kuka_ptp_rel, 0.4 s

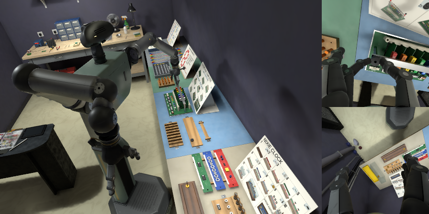R joints -7 139 1 93 -77 48 13, 429 -522 585, 0 0 -100, 0 100 0, 126, tips 0 -75 145, 23 74 147, 0 74 147, -23 74 147. L joints 27 93 -87 60 -34 28 -160, 181 798 127, 1 0 -100, 61 -79 1, 18, tips 0 19 145, 23 -78 145, 0 -17 146, -23 -78 145. Torso joints 935. Base. Camera 789 -895 1188, -35 73 -59, 93 34 -13

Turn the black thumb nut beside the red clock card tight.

R: PTP_REL {A1 -0.06, A2 0.01, A3 0.01, A4 -0.05, A5 0.02, A6 0.01, A7 0.00}
L: PTP_REL {A1 0.07, A2 0.07, A3 0.21, A4 0.09, A5 -0.43, A6 0.04, A7 -0.95}
L: GRIP(24.5)
L: SET_thumb({thumb_x 0.0, thumb_y 10.5, thumb_z 2.5})
L: SET_middle({middle_x 0.0, middle_y -12.8, middle_z 3.6})
L: SET_ring({ring_x 0.0, ring_y -1.1, ring_z 0.0})
